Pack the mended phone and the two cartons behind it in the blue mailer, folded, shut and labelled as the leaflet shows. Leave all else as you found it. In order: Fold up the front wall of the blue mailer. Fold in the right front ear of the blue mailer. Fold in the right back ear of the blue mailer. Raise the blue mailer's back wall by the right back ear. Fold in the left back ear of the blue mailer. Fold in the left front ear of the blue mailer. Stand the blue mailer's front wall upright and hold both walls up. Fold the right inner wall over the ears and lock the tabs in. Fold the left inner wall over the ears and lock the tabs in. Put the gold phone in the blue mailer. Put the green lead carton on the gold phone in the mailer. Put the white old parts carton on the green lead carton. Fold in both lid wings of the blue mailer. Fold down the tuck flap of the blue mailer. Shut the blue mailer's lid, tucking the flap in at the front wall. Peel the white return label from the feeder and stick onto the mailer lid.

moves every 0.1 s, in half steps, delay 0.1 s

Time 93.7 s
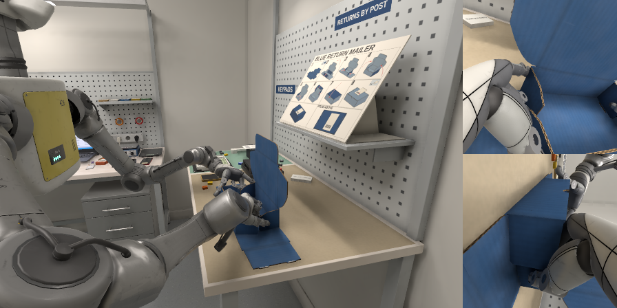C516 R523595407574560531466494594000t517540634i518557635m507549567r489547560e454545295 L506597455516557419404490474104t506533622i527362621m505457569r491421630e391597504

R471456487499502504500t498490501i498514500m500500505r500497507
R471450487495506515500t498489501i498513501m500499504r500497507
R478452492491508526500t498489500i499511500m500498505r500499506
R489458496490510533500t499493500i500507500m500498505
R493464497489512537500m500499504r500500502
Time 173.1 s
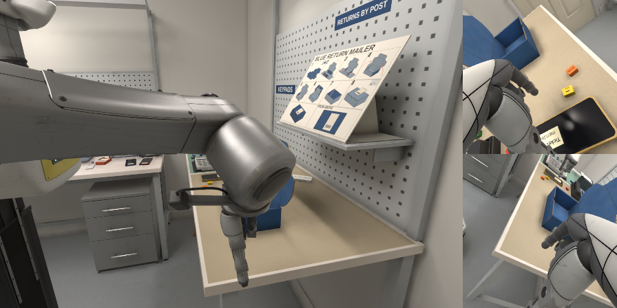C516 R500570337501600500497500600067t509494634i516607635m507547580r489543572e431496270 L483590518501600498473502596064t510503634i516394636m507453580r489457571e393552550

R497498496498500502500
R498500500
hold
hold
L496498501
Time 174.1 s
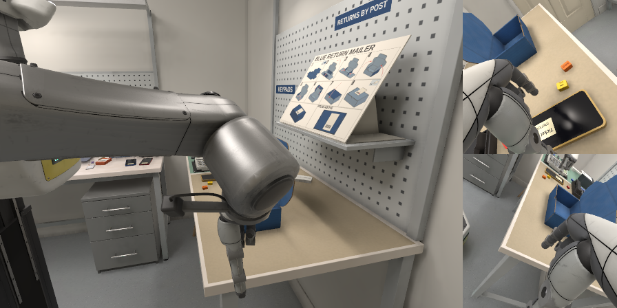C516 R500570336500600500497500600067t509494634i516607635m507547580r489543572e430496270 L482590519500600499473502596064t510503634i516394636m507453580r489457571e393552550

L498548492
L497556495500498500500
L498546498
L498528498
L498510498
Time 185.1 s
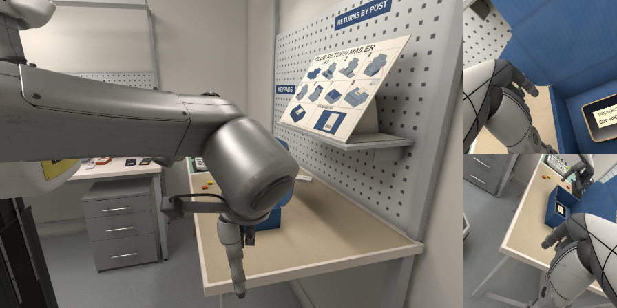C516 R499570336500600500497500600067t509494634i516607635m507547580r489543572e430495270 L503578470506600503410507456060t510501634i516397636m507453580r489456571e423571511

L464494609504484497500
L464492609504484497500e449496563
L463492609504486497500e449492563
L463492609504486497500e447492560
L464492607504484497500e445494554
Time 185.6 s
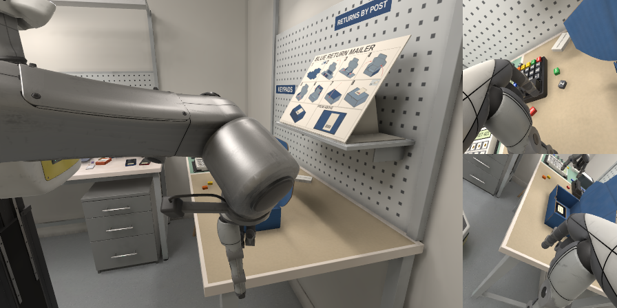C516 R499570336500600500497500600067t509494634i516607635m507547580r489543572e430496270 L494576498508599506417510445060t510501634i516397636m507453580r489456571e409571527

L464490607504484497500e445490550
L464492607504484497500e442490548
L464492609504484497500e440488547
L464492609504484497500e439486543
L464492607503484495500e440484538
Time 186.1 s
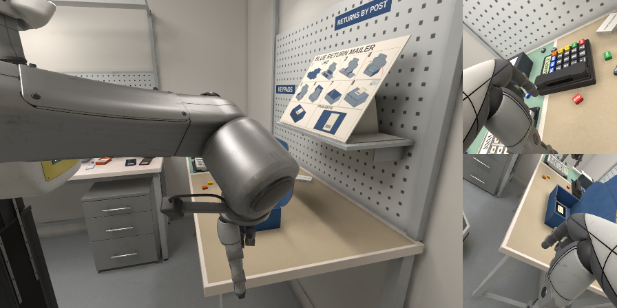C516 R499570336500600500497500600067t509494634i516607635m507547580r489543572e430495270 L486574524509599509425513435060t510501634i516397636m507453580r489456571e393568540

L464494607503484495500
R498498500 L464492607503484495500
L467492600502486498500
L470492587502488498500
L479494561504490497500
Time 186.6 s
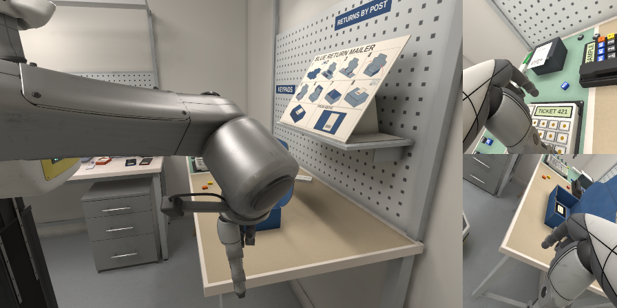C516 R499570336500600500497500600067t509494634i516607635m507547580r489543572e430495270 L478572550511599512435516426060t510501634i516397636m507453580r489456571e378565548

L489498527
L495498505
hold
hold
Le497474517
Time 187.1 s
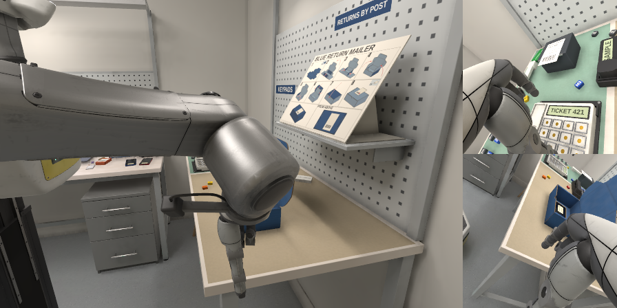C516 R500570336500600500497500600067t509494634i516607635m507547580r489543572e430495270 L477572553511598513437518425060t510501634i516397636m507453580r489456571e377564548

Le489442537
L498498500e487422545
Le488416543
Le489412539
Le494414532
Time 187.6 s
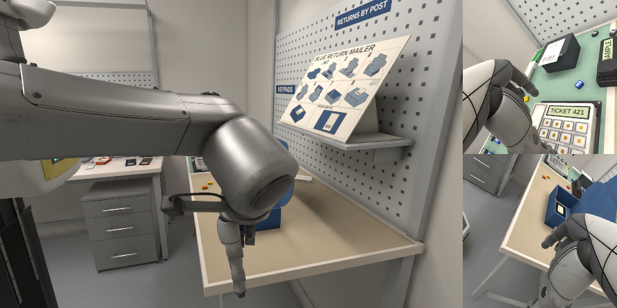C516 R499570336500600500497500600067t509494634i516607635m507547580r489543572e430496270 L477572553511598514437518425060t510501634i516397636m507453580r489456571e373546558

Le498434521
hold
hold
hold
B500501499
B500506495
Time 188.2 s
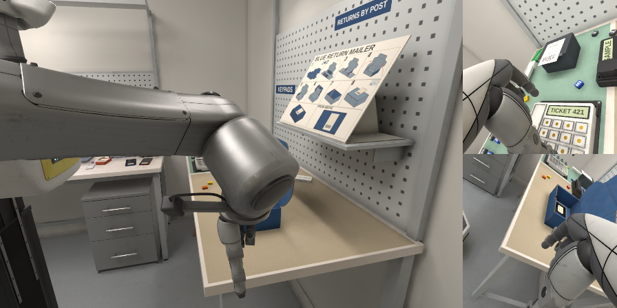C516 R499570336500600500497500600067t509494634i516607635m507547580r489543572e430495270 L477572553511598514436518425060t510501634i516397636m507453580r489456571e372537561

B500514486
B501525476
B501535467
B502544459
B502551452
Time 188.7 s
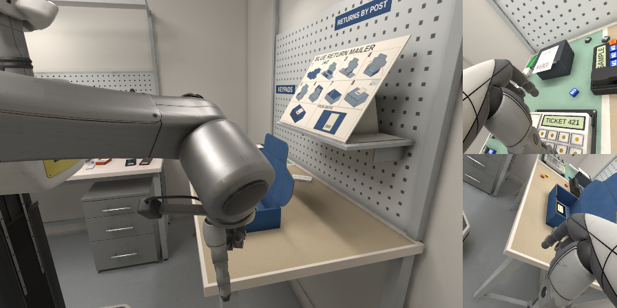C516 R492570336500600500505500600067t509494634i516607635m507547580r489543572e415495278 L486572554512598513431518430060t510501634i516397636m507453580r489456571e384537573

B503558445
B504564439
B505568435
B505571433
B505572432
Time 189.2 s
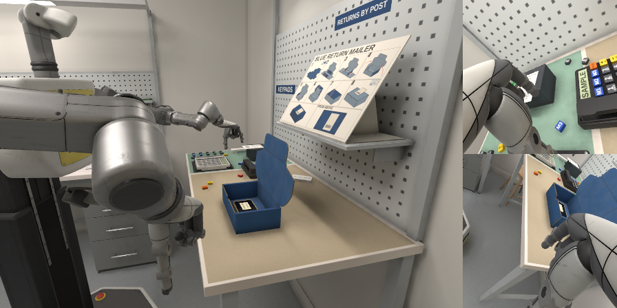C516 R471570340500600500526500597067t509494634i516607635m507547580r489543572e383496300 L511572555515598510418518446060t510501634i516397636m507453580r489456571e417537594

B505571432
B505570433
B504566436
B503562441
B503555447
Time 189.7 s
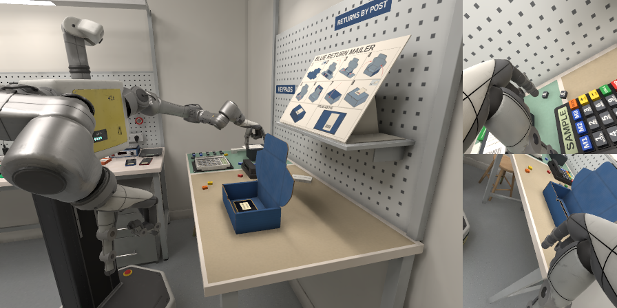C516 R449570350500600500548500588067t509494634i516607635m507547580r489543572e354496331 L539572549516598506407517467060t510501634i516397636m507453580r489456571e456537609

L496496499500500500500 B503549454
B502540461
B501531470
B500521480
B500511490
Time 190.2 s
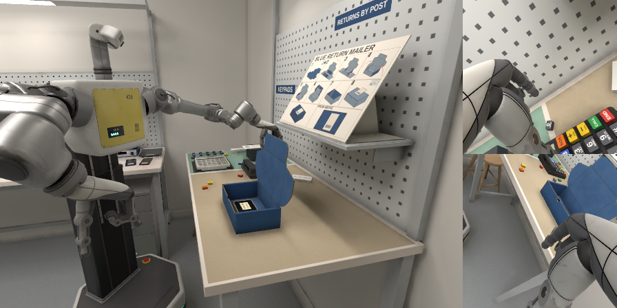C516 R437570358500600500560501580067t509494634i516607635m507547580r489543572e341495350 L555573542517599503403517481060t510501634i516397636m507453580r489456571e479537613

hold
hold
hold
hold
hold
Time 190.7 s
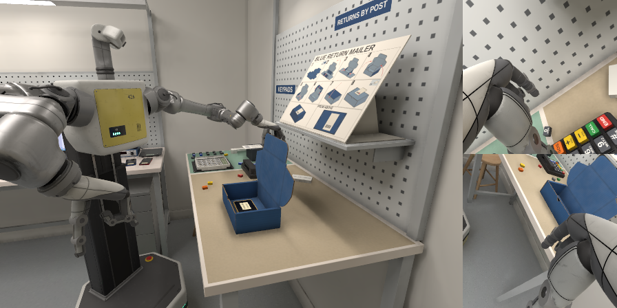C516 R436570358500600500561500579067t509494634i516607635m507547580r489543572e341495351 L556572541517598503403517482060t510501634i516397636m507453580r489456571e479537613

L498500539496488499500t500499500i500501500
L495500576493476497500t501496500i500504500
L492500604491468498500t501496500
L492500614491464498500t500499500i500499500
L493502618491462498500t500494500i500505500m500500499r500500499e454470546
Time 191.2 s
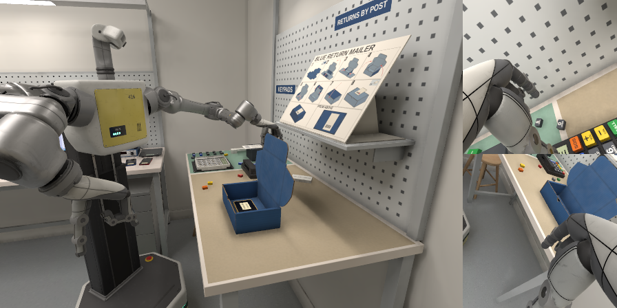C516 R436570358500600500561500580067t509494634i516607635m507547580r489543572e341495351 L555572557518598501408517465054t511497634i516401636m507453580r489456571e471533623

L495502617491460496500t500499500i500501500m499500500r500501500e457464541
L495500617491462496500t500497500i500502500
L493500618493462497500t500501500m500500501r500500501
L491500618493462497500t500501500
L491500618491460498500
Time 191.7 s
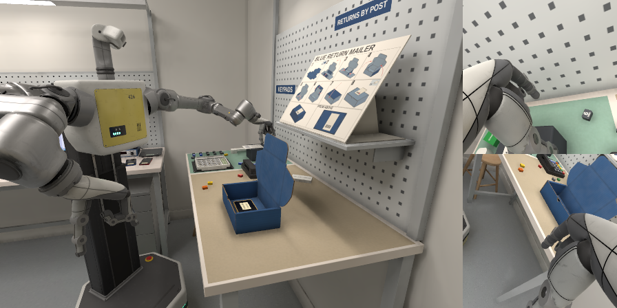C516 R436570358500600500561500579067t509494634i516607635m507547580r489543572e341495351 L554573587520598499426515435051t511494634i516403636m506453580r489457571e458524634

L493500620491460498500
L493502618491462498500e471494516
L492504616493462497500e474500513
L492504612493462495500e478506511
L491516600491460496500e487520505
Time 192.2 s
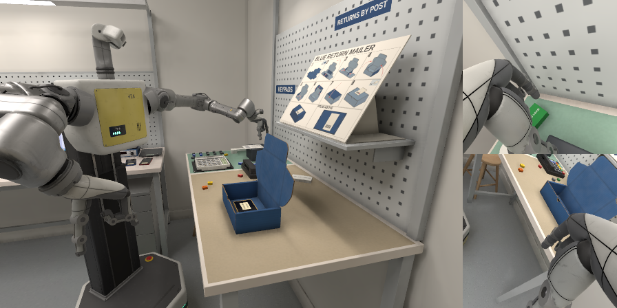C516 R436570358500600500561500579067t509494634i516607635m507547580r489543572e341496351 L553574617523597498453510412051t511495634i516403636m507453580r489457572e449523639

L494528583491460498500e497530496
L494546564491460498500e508538490
L496556550493462497500
L496562540493462497500
L496554533493466497500
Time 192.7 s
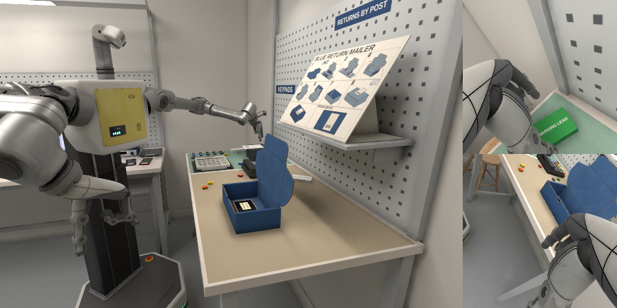C516 R436570358500600500561500579067t509494634i516607635m507547580r489543572e341495351 L552586637527596499489502401051t511495634i516403636m507453580r489457572e449532637

L496534521495478497500
hold
hold
hold
L498498498
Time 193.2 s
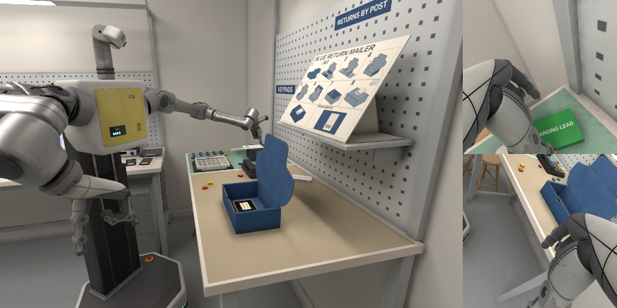C516 R436570358500600500561500579067t509494634i516607635m507547580r489543572e341495351 L552590639528596499499500400051t511495634i516403636m507453580r489457572e450536635

hold
hold
L500498498
hold
L498498498
hold
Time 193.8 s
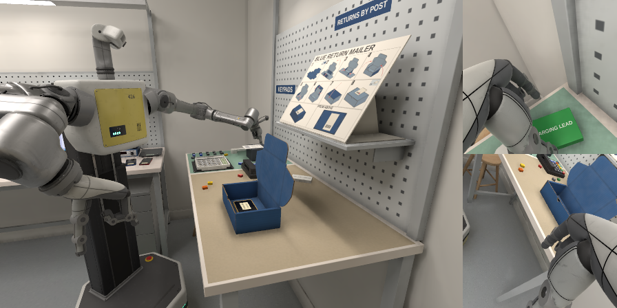C516 R436570358500600500561500579067t509494634i516607635m507547580r489543572e341495351 L552590639528596499499500400051t511495634i516403636m507453580r489457572e451537635

hold
L502522498
L503546495
L503556495
L502546500e506524489
L498528500e505510495
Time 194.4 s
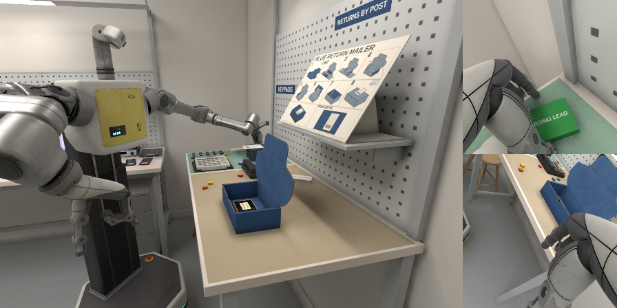C516 R436570358500600500561500579067t509494634i516607635m507547580r489543572e341495351 L553601638528596499499500400051t511495634i516403636m507453580r489457572e452542633

Le502504498
hold
Lt500501500
Lt500499500
Lt501496500i500503500
hold
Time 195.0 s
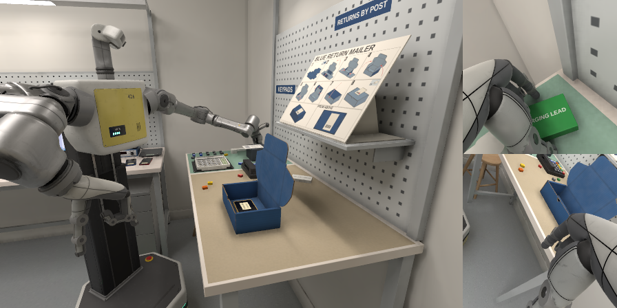C516 R436570358500600500561500579067t509494634i516607635m507547580r489543572e341495351 L553601638528596499499499400050t511494634i516404636m507453580r489457572e452543633

Lt501495500i500504500
Li500504500
Lt501495500i500504500
Li500504500
Lt501495500i500504500
Lt501495500i500504500
Li500505500
Lt501495501
Li500505500
Li500505500
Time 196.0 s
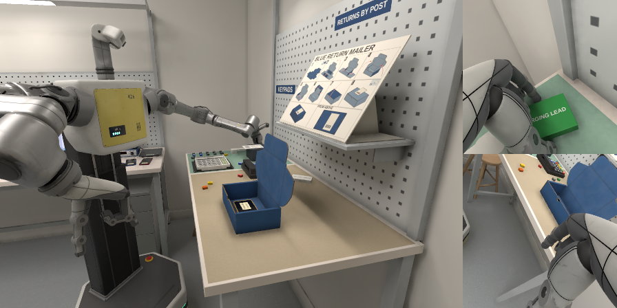C516 R436570358500600500561500579067t509494634i516607635m507547580r489543572e341495351 L553601638528596499499499400043t512492634i516413636m507453580r489457572e452543633

Lt501497500i500505500
Li500505500
Li500505500
Li500505500
Lt501496500i500506500
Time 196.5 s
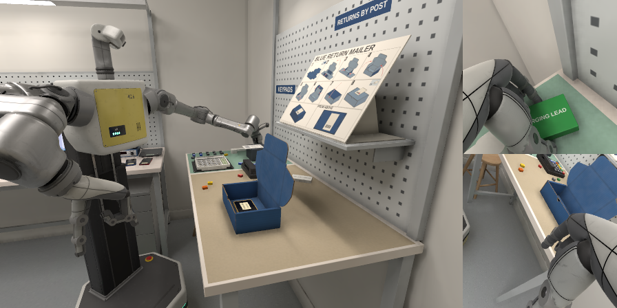C516 R436570358500600500561500579067t509494634i516607635m507547580r489543572e341495351 L553601638528596499499499400040t512492634i516419636m507453580r489457572e452543633

Li500506500
Lt501496500i500506500
Lt501495500i500507499
Lt500498500i500505499
Lt500493500i500508498m500500498r500500498
Lt500491500i501510498m500500496r500500497
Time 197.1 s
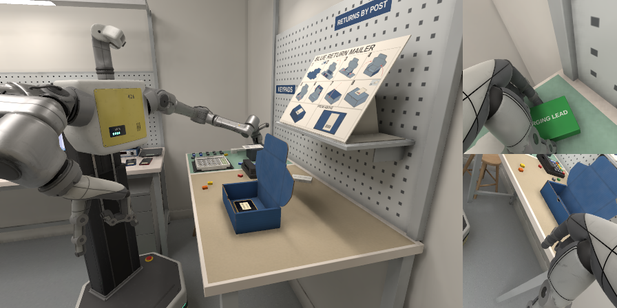C516 R436570358500600500561500580067t509494634i516607635m507547580r489543572e341495351 L553601638528596499499500400036t512490634i516423636m507453580r489457571e452543633

Lt500491500r500500497
Lt500490500m500500497r500500497
Lt500490500m500500497r500500497
Lt500490500m500500497r500500497
Lt500490499m500500497r500500497
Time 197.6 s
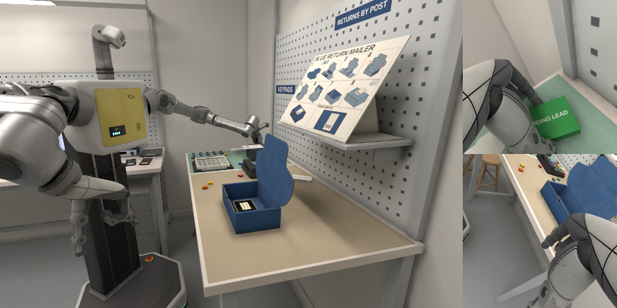C516 R436570358500600500561500579067t509494634i516607635m507547580r489543572e341495351 L553601638528596499499499400036t512490634i516424635m507453574r489456566e452542633

L498500500t500491499m500500497r500499497
L498480500t500491500m500500497r500499497
L498454500t500491500m500500497r500499497
L495422495502504500500t500490500m500499497r500499498
L491406484504508499500t500490499e497448517
